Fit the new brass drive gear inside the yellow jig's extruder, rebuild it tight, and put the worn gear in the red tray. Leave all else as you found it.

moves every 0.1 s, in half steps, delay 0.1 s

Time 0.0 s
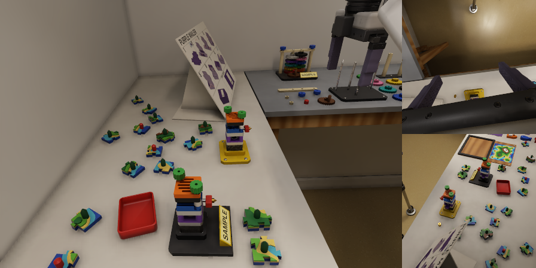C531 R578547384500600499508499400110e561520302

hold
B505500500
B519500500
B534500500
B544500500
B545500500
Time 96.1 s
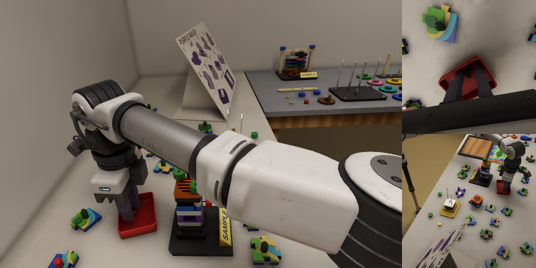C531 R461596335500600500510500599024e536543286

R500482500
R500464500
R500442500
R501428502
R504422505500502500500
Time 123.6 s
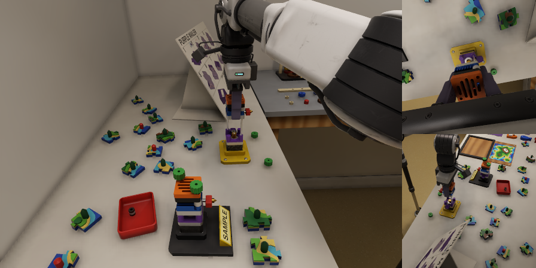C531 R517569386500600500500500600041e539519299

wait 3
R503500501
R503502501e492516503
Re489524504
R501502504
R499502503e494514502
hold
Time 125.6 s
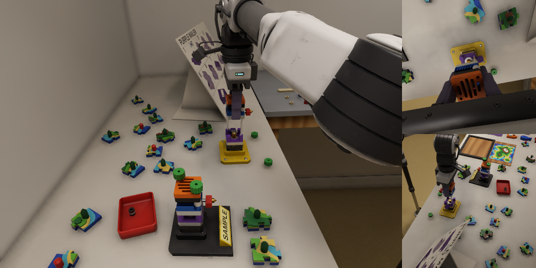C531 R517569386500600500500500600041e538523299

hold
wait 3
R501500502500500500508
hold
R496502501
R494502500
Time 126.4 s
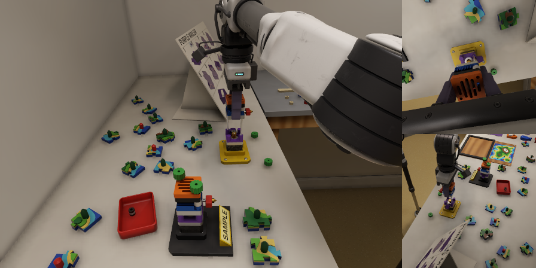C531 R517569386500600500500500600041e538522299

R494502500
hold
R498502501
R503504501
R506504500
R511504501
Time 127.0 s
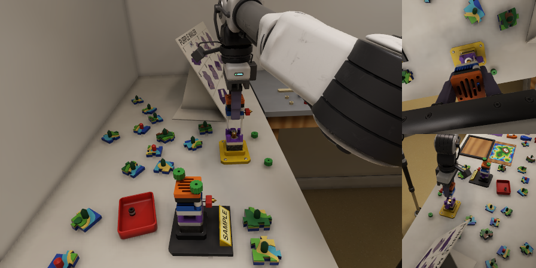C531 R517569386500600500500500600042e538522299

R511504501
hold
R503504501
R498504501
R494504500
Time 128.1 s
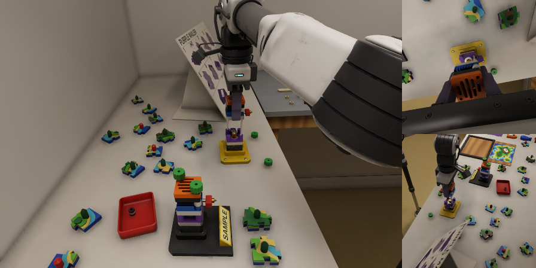C531 R518569386500600500500500600042e538523299

R504500501
hold
hold
R501498502
R498498501
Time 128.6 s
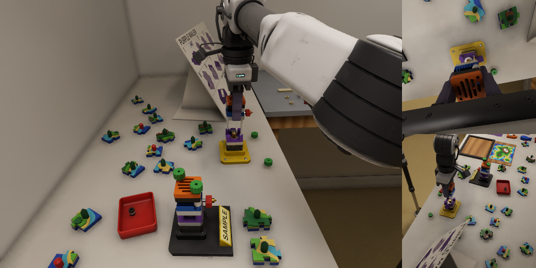C531 R518569386499600500500500600042e538523299

hold
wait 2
R500502500500500500490
R500506500
R500510500
R498510501
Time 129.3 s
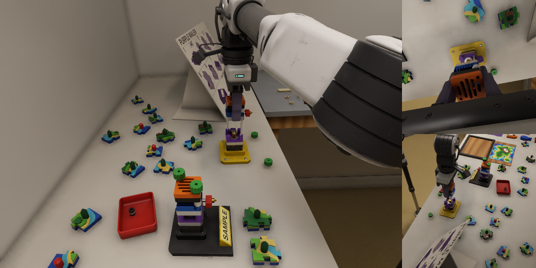C531 R518570386500600500500500600042e538523299

R498510501
R498512501
R498514501
R498512501
R498512501
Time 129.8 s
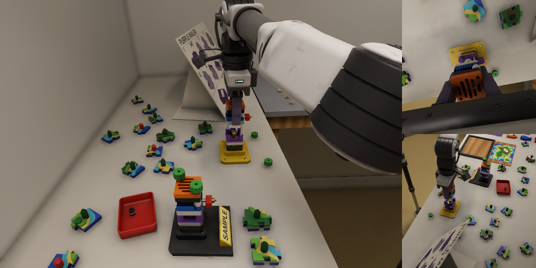C531 R518573386500600500500500600041e537524299

R498512501
R498510501
R498510501
R498512501
R498512501
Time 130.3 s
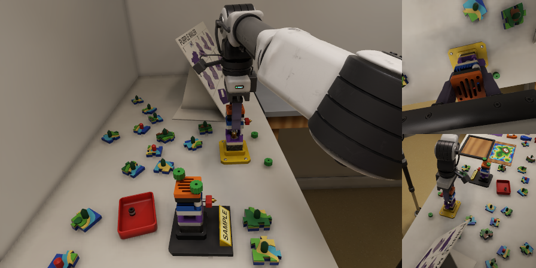C531 R518576386500600500500500600041e537525299

R500500500
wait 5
R498500501
R496502501
hold
R497502499
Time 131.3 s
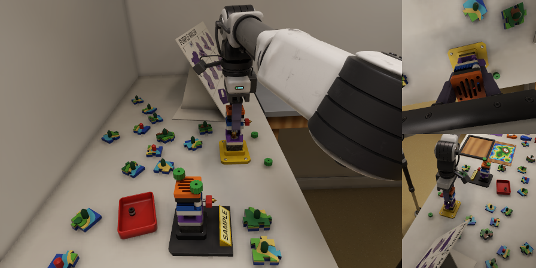C531 R518576386500600500500500600041e537525299

hold
R499504498
R500504500
hold
R501504502
R499504503
hold
R498506501
R498508501
R498512501
R498516501
R498520501
R498500501
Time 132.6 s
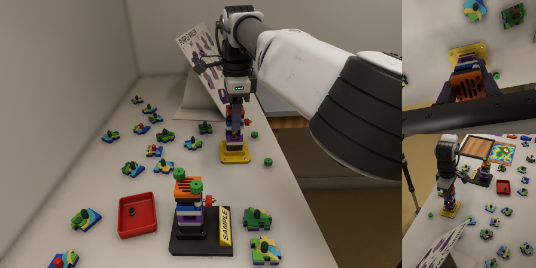C531 R518576386500600500500500600041e537526299

hold
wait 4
R500498500500500500508
hold
R497498499
R494498500
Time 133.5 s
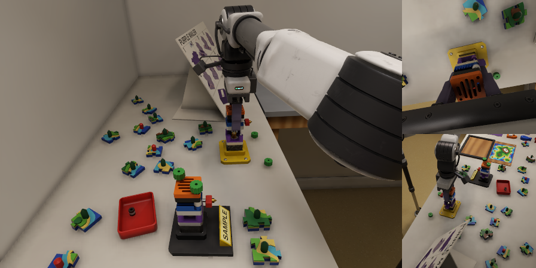C531 R518576386500600500500500600041e537525299

R494500500
R494500500
R497502499
R502502499
R506502500
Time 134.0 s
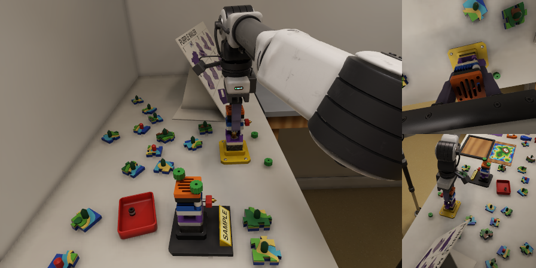C531 R518576386500600500501500600042e537525299

R511500501
R511500501500500500500
hold
R504500499
R500500500
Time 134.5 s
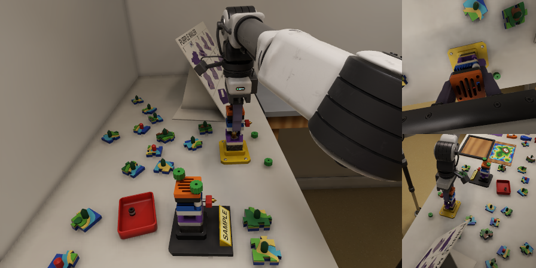C531 R518576386499600500500500600042e537525298

R496500499
R494500500
R494500500
hold
R498500501
R500500500
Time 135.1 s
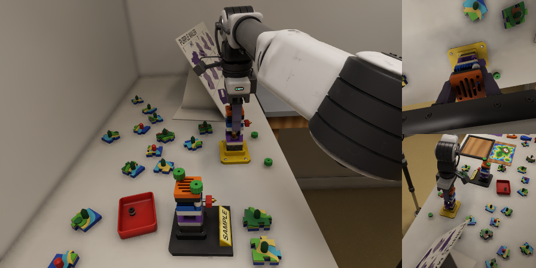C531 R518576386500600500501500600042e537526299

R504500499
R506500500
hold
hold
R502498499
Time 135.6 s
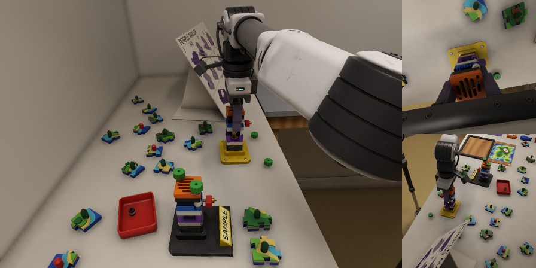C531 R518577386500600500500500600042e537525298

R500498500
hold
R500500500
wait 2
R500500500500500500490
R500504500
R500506500
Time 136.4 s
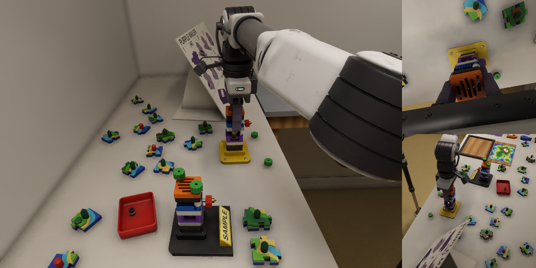C531 R518577386500600500500500600042e537525298

R500508500
R500510500
R500512500
R498510501
R500510500
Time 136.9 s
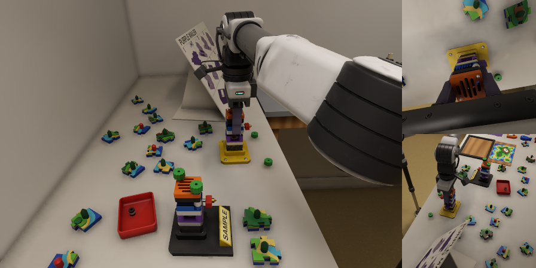C531 R518579386500600500500500600041e536526298

R500510500
hold
hold
R500500500
hold
hold
hold
R500500500500500500513
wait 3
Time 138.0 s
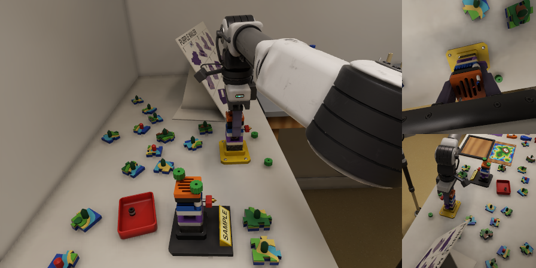C531 R518581386500600500500500600041e536527298

hold
hold
R500496500
R500484500
R500466500
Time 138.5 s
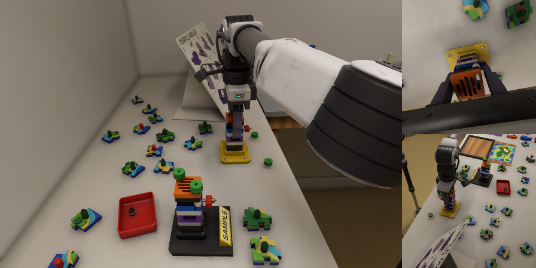C531 R518580386500600500500500600054e536527298

R500446500
R500432500
R503428501500498500500
R512440511500494500500
R528462528500484500500
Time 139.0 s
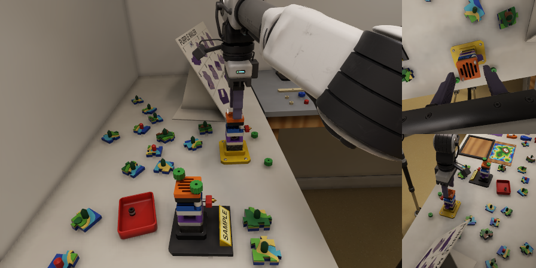C531 R518566386500600500500500600054e539520299

R545490546500472500500
R559520563500464500500e487514551
R559550565500464500500e480534553
R547580552499472498500e482536540
R530592532502480499500e485534524
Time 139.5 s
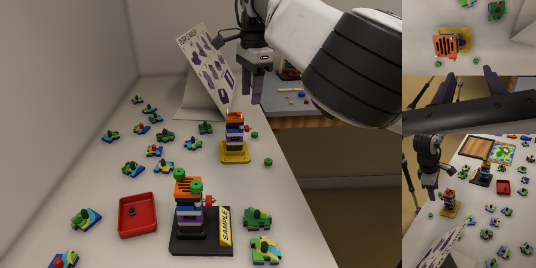C531 R530566399500600500475500597054e537520310

R516590516502490499500
R506578506
R501562502
R498542501
R499518498500500500500
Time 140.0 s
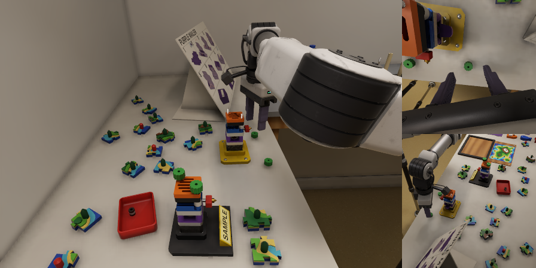C531 R534588404500600500466500594054e534528314

R500504500
R500500500
hold
R500504500500500500476
R500518500
R500530500
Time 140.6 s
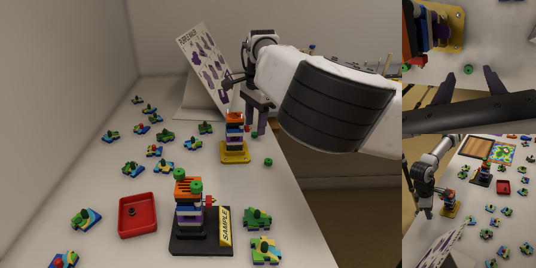C531 R534591404500600500466500594054e534529314

R500530500
R500520500
R500510500
hold
hold
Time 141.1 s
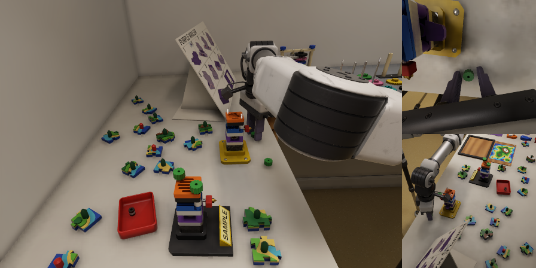C531 R534597404500600500466500594030e533532314

hold
hold
R500500500500500500470
hold
hold
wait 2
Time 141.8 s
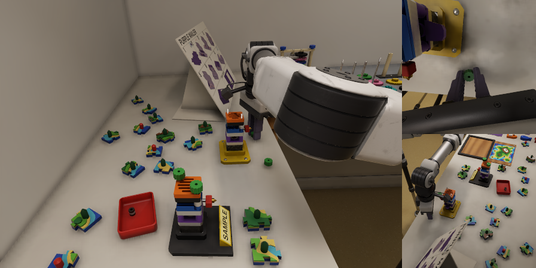C531 R534597404500600500466500594018e533532314

hold
R500494500
R500478500
R499458498
R499436498
R500422500500498500500
R497418499500496500500
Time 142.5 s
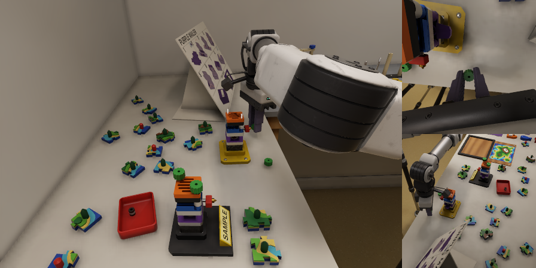C531 R534588403500600500466500594018e534528313

R494416496500492500500
R484412489500482500500
R470418480500464500500e513470489
R449438466500440500500e503496482
R431462458499424498500e502502474
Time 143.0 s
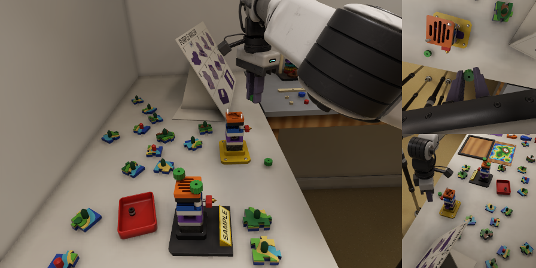C531 R531565401500600500451500587018e538518312

R425486453499418498500e505494471
R436502460500426500500
R457518472501450502500
R477524487501474502500
R490516495498490501500
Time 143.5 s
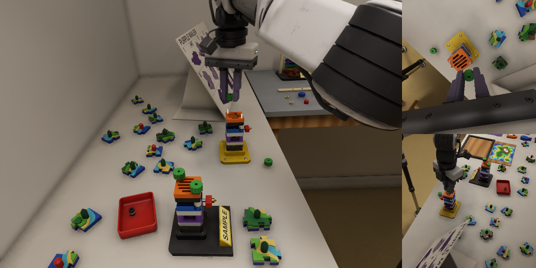C531 R514562391500600500408500540018e539517305

hold
hold
hold
R502502499
R502506499
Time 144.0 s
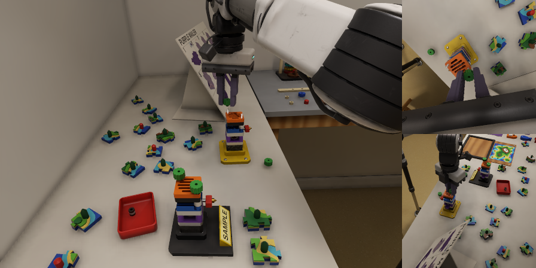C531 R513564390500600499407500536018e539518305

R502510499
R500510500
R500510500
R500512500
R500512500
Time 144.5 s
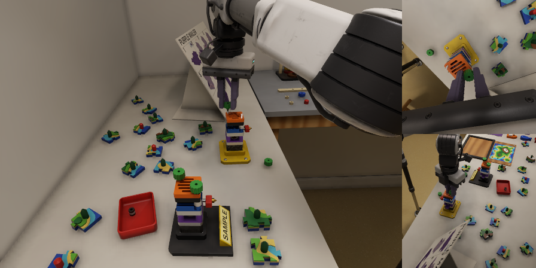C531 R513566390500600499407500536018e538518304

R500510500
R500508500
hold
hold
R500502500500546500500
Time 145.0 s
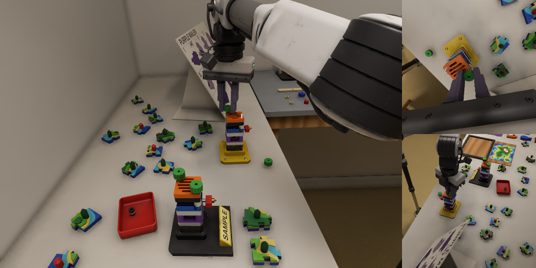C531 R513568390500600499407500536018e538519304

R500502500500592500500
R500502500500610500500
R500502500500612500500
R500502500500612500500e488534502
R500502500500610500500
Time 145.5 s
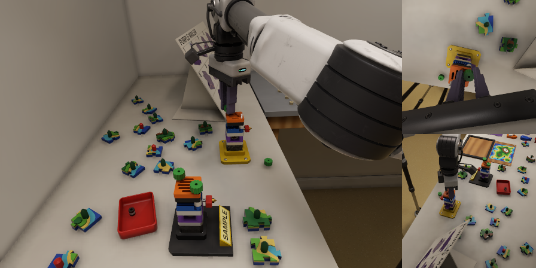C531 R513568390500600500466500594018e536524304

R500502500498612501500
R500502500498612501500
R500502500498612501500e500500500
R500502500498610501500
R500502500498610501500
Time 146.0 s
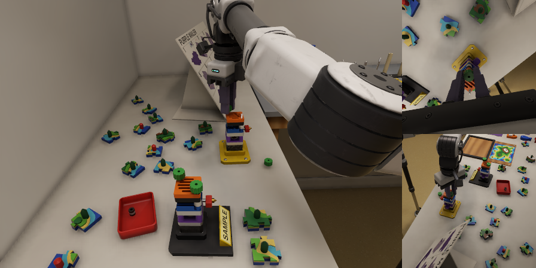C531 R513568390500600500564500576018e534529305

R500502500498612501500e501498502
R500502500498612501500e504488499
R500502500499612503500
R500502500499612503500e498508501
R500502500498612501500e503492501
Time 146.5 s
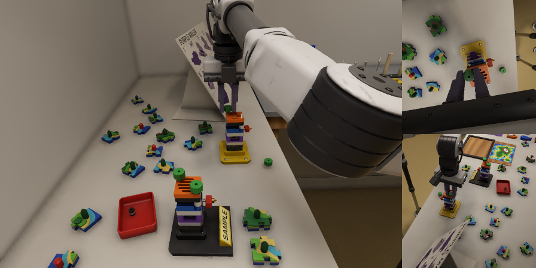C531 R513568390500600500599500483018e534530305

R500502500498610501500
R500502500499610503500
R500502500501612502500e501494497
R500502500500612500500
R500502500499612503500
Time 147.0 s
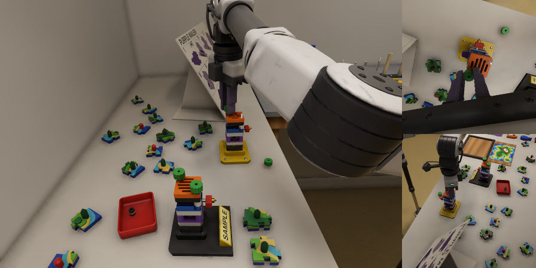C531 R514568390500600500535500406018e534530305

R500502500501612502500e500500500
R500502500500612500500e504488499
R500502500498610501500
R500502500499610503500
R500502500501604502500
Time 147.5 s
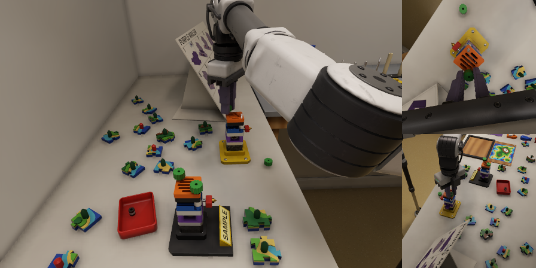C531 R514568390500600500437500423018e534530305

R500502500500566500500
R500502500500524500500
hold
hold
R500502500500494500510
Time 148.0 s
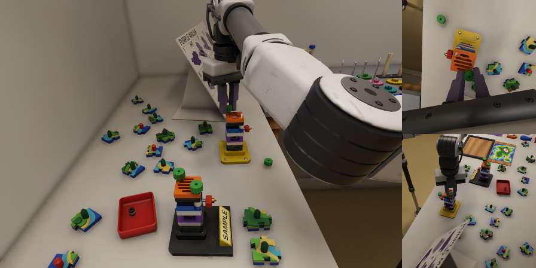C531 R513568390500600500411500453018e533533305

R500502500500482500508
R500502500500442500500
R500502500500402500500
R500500500500384500500
R500498500501380497500
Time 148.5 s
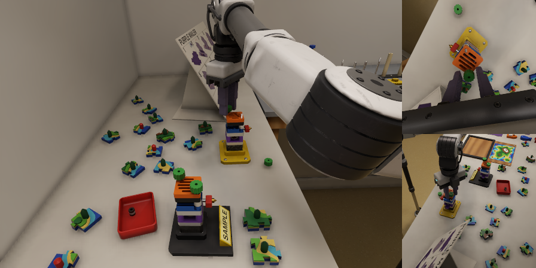C531 R513569390499600500446500416026e534530305

R500498500501380497500
R500500500500380500500
R500500500500380500500
R500500500502380499500
R500500500502380499500
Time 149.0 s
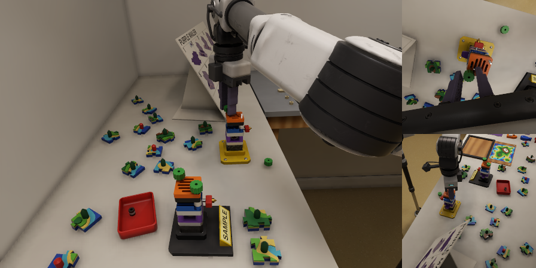C531 R514569390500600500553500415026e536524304

R500500500502382499500e504492499
R500500500502382499500
R500500500502380499500e498504501
R500498500500380500500e498502501
R500500500500380500500e501496502
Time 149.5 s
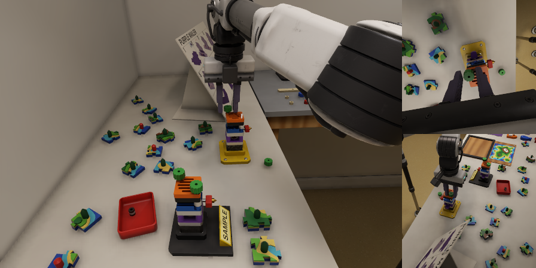C531 R514568390500600500599500510026e538520304

R500500500502380499500e500500500
R500500500502380499500
R500500500502380499500e498504501
R500498500502380499500
R500500500501380497500e496506501
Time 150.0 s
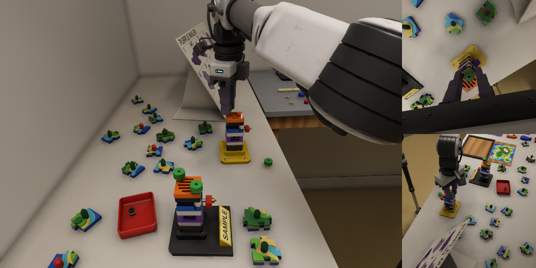C531 R514568390500600500534500594026e538520304

R500500500499380498500e499504503
R501500502500382500500e499502503
R500500500500382500500e500502500
R500500500502380499500
R500500500502388499500
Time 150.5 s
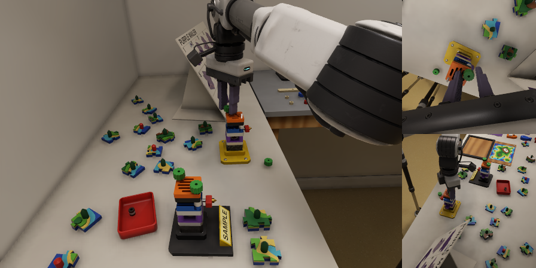C531 R514568390500600500430500572026e538520304

R500498500500430500500
R500500500500474500500
hold
hold
R500500500500506500474
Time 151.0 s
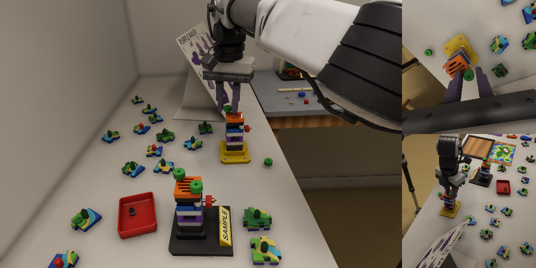C531 R513568390500600500407500536026e539517304

R500500500500518500500
R500500500500556500500e489522499
R500500500498596501500
R500500500498616501500
R500500500498620501500
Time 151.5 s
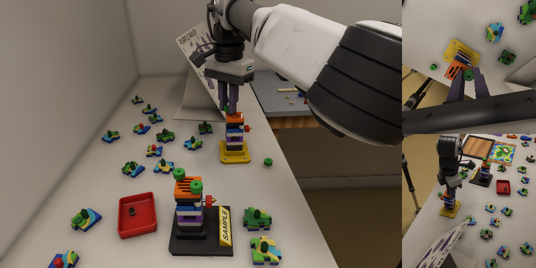C531 R514568390500600500436500577018e538521304

R500500500500620500500
R498500501500620500500
R498500501498620501500
R498500501499620503500
R498500501501620502500
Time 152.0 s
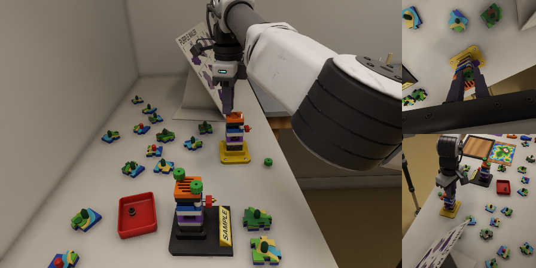C531 R514568390500600500542500591018e535528305

R498500501501620502500e500500500
R498500501501620502500
R498500501499618503500e498506501
R498500501499618503500e502494499
R500500500499620503500
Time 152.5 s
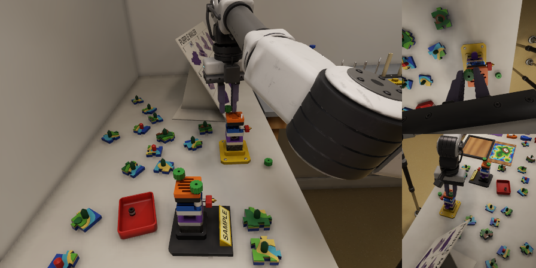C531 R513568390500600500600500502018e534530305

R500500500499620503500e498506501
R500500500499620503500e502492499
R500500500499620503500
R500500500499620503500
R500500500500620500500e502492499
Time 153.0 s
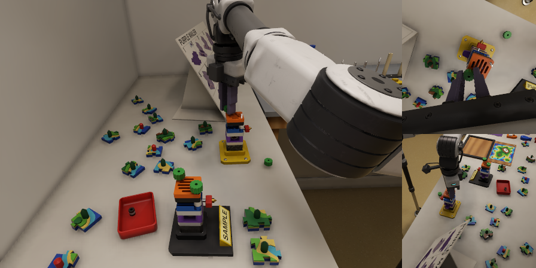C531 R513568390500600500545500411018e534530305

R500500500500620500500
R500500500499620503500
R500500500499620503500e502494499
R500500500498620501500e504488499
R500500500498612501500
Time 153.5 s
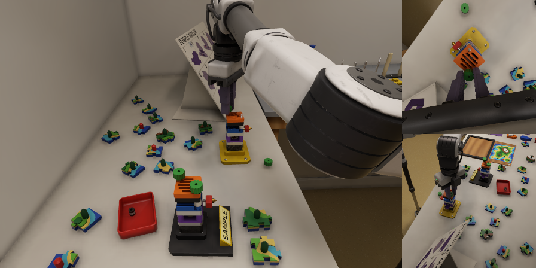C531 R513568390500600500439500421018e534530305

R500500500498570501500
hold
R499500498500504500500
hold
hold
